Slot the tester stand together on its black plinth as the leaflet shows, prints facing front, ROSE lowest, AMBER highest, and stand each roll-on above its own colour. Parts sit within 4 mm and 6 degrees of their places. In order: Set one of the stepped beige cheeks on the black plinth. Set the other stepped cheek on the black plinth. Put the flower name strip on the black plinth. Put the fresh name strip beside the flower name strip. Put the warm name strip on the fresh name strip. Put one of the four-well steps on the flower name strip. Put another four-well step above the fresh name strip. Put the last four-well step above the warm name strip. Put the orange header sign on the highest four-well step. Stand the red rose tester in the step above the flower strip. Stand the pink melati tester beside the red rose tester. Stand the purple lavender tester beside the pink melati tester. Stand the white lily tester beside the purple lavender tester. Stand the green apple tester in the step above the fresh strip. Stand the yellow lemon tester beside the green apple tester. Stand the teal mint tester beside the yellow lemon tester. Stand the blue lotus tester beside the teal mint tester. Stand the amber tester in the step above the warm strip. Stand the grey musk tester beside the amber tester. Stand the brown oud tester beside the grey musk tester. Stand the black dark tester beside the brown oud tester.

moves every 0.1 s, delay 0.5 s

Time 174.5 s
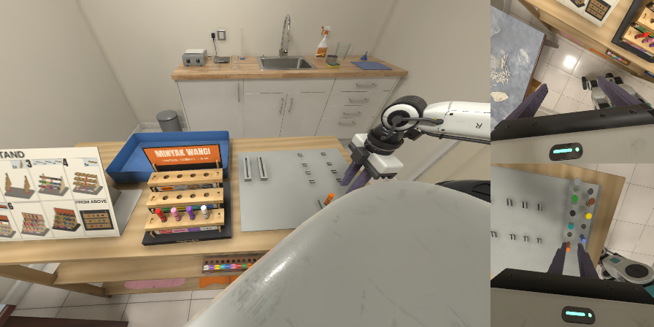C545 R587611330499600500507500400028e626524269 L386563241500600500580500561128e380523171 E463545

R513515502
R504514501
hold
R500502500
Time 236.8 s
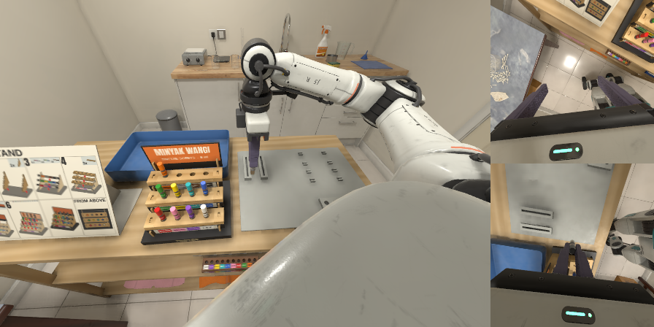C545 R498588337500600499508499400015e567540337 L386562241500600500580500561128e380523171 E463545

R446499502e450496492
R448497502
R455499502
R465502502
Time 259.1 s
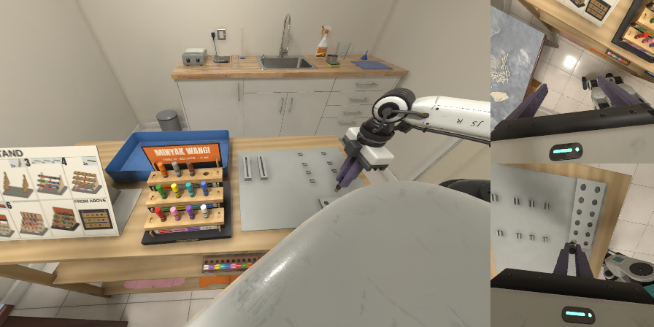C545 R573608335500600500507500400015e625531281 L386562241500600500580500561128e380523171 E463545

R448488503
R448487503
R448487503
R448488503e454503538
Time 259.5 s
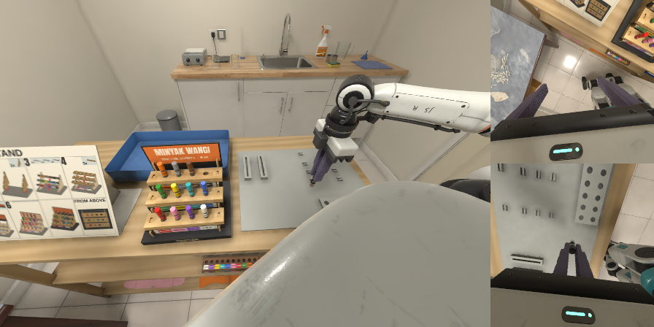C545 R550602336501600500507500400015e617535301 L386562241500600500580500561128e380523171 E463545

R448488503e453499533
R448487503
R448487503500499501500
R448488503
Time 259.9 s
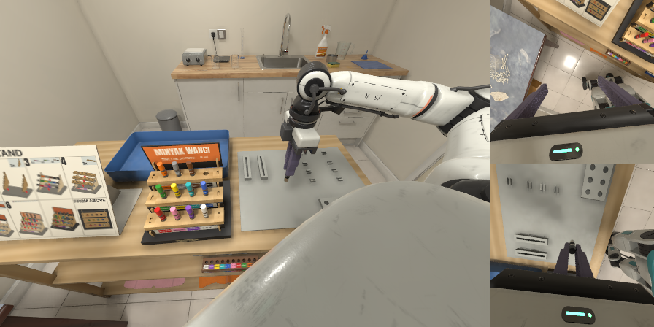C545 R527596337500600500507500400015e600539321 L386562241500600500580500561128e380523171 E463545

R447489503
R447489503
R448490503
R450493503e453487502
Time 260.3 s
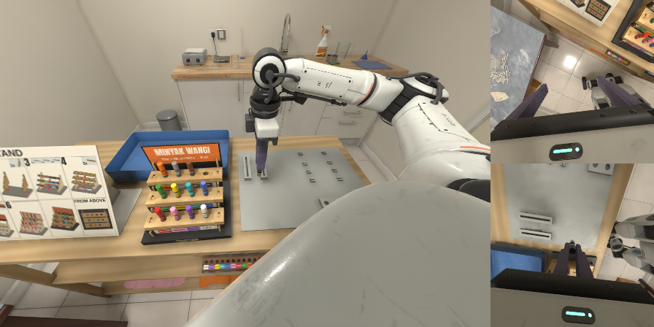C545 R504591338501600499508499400015e577539334 L386562241500600500580500561128e380523171 E463545

R457497503e461484499
R467501502e472490498
R480509502
R492516502
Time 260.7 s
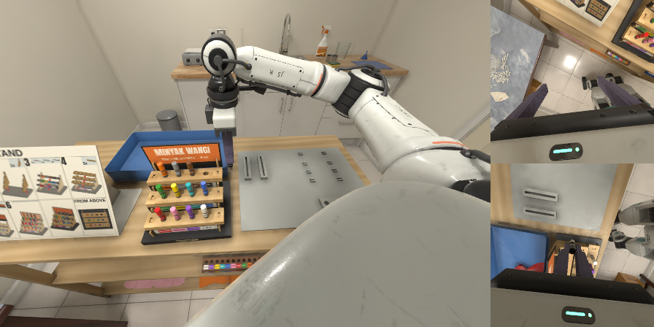C545 R481586340501600499508499400015e554537339 L386562241500600500580500561128e380523171 E463545

R498513501
hold
hold
R501500500
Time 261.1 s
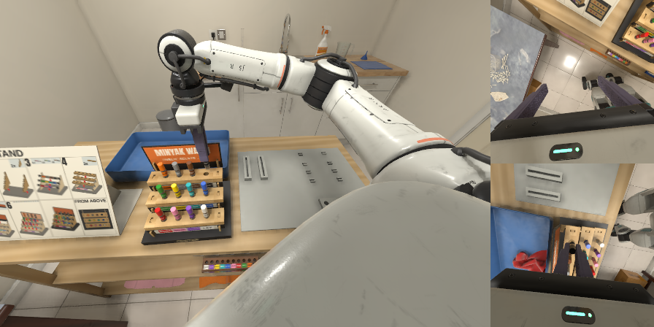C545 R466587340500600500508500400015e540533338 L386563241500600500580500561128e380523171 E463545

hold
hold
hold
R500501500
R500503500
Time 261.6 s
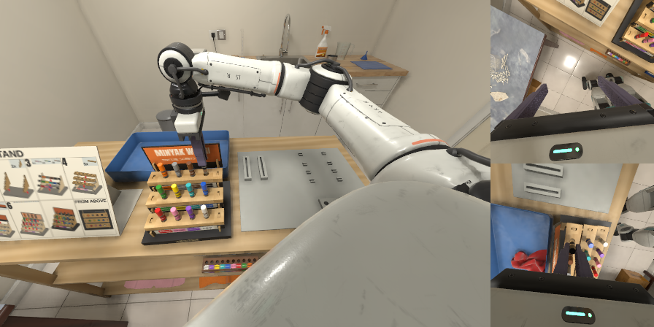C545 R466591340500600500508500400015e540535339 L386563241500600500580500561128e380523171 E463545

R500505499
R500505500
R500505500
R500505500
R500506500
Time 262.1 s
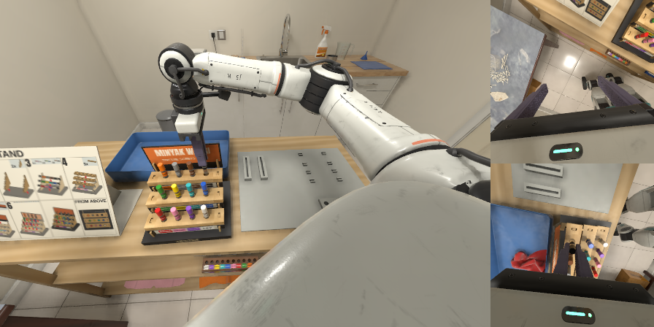C545 R466591340500600500508500400015e540535339 L386562241500600500580500561128e380523171 E463545

R500506500
R500506500500500499500
R500506500
R500504500
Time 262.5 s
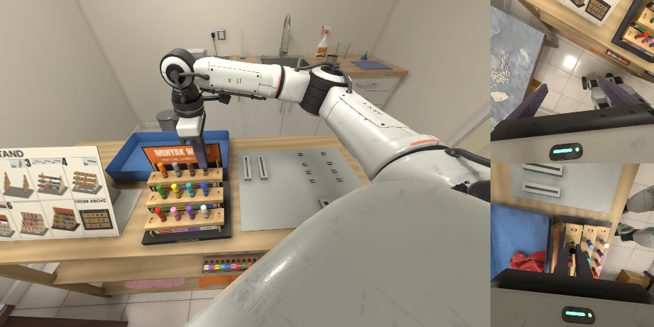C545 R466593340500600500508500400015e540536339 L386562241500600500580500561128e380523171 E463545

R501502500
hold
hold
hold
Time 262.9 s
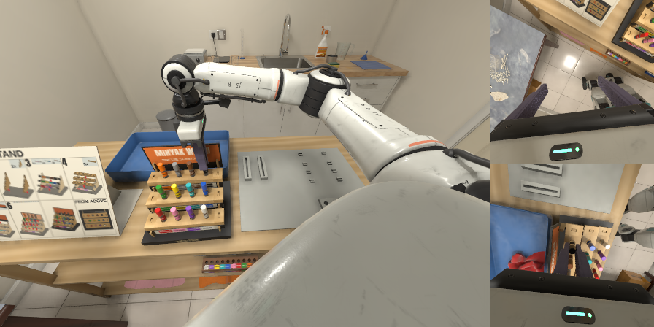C545 R466596340500600500508500400015e540537339 L386562241500600500580500561128e380523171 E463545

R500500500500500500500
hold
hold
hold
R500500500500500500510
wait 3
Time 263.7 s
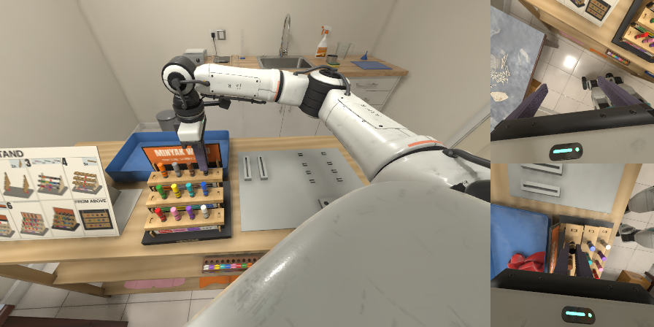C545 R466596340500600500508500400015e540538339 L386562241500600500580500561128e380523171 E463545

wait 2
R500498500
R500491500
R501482500
R503473498
R509470496
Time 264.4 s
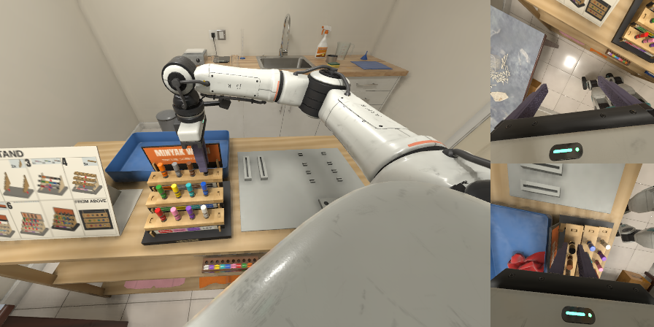C545 R466596340500600500508500400025e540538339 L386562241500600500580500561128e380523171 E463545

R521476491
R531483487e528490501
R538488483e536485499
R541491481
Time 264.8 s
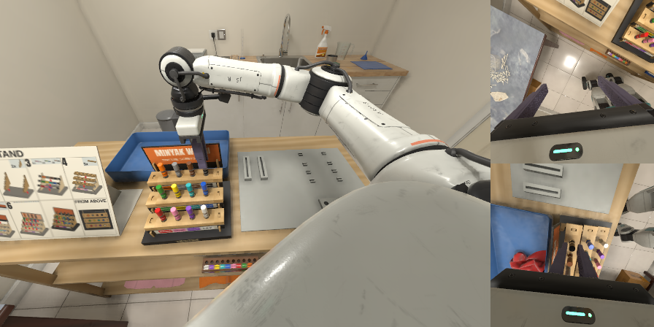C545 R466589340500600500508500400025e540534338 L386562241500600500580500561128e380523171 E463545

R538492482
R532493486
R524496490
R515497493
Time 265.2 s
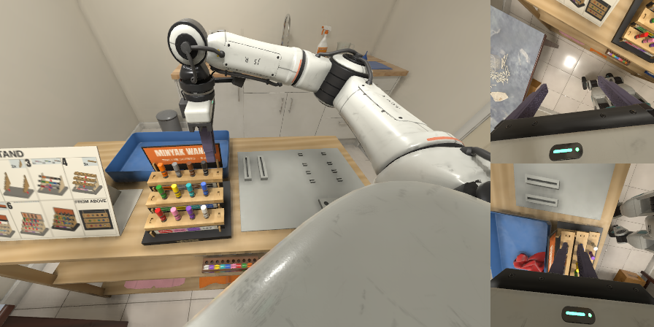C545 R478580335500600501508501400025e552529339 L386563241500600500580500561128e380523171 E463545

R507498497
R502500499
hold
hold
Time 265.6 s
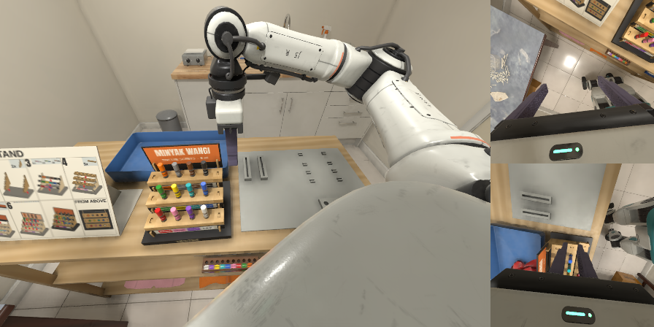C545 R492578329499600501508501400025e565528337 L386562241500600500580500561128e380523171 E463545

hold
hold
hold
hold
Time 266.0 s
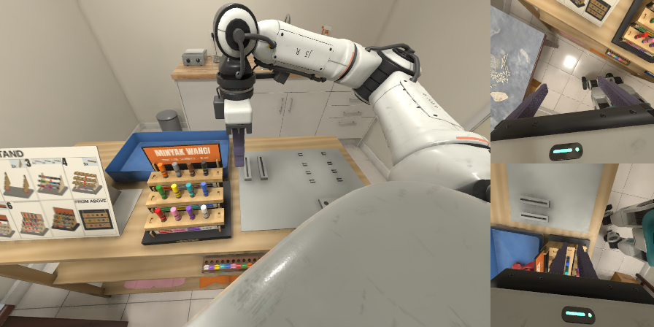C545 R494577328500600500508500400025e567528337 L386562241500600500580500561128e380523171 E463545

hold
hold
hold
hold
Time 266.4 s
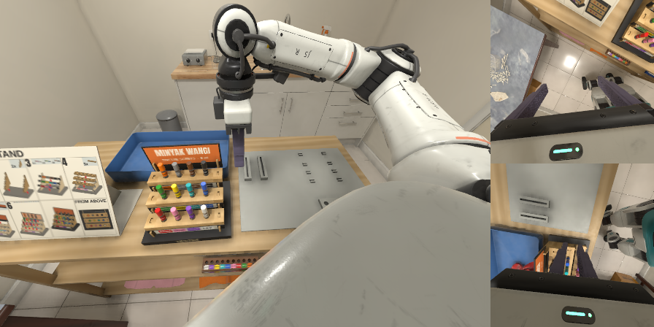C545 R494577328500600500508500400025e567528337 L386562241500600500580500561128e380523171 E463545

hold
hold
hold
hold
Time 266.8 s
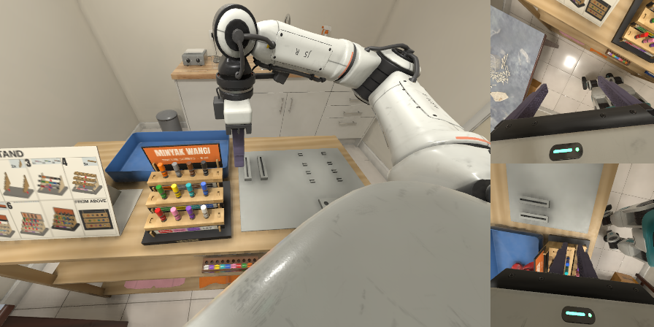C545 R494577328500600500508500400025e567528337 L386562241500600500580500561128e380523171 E463545

done
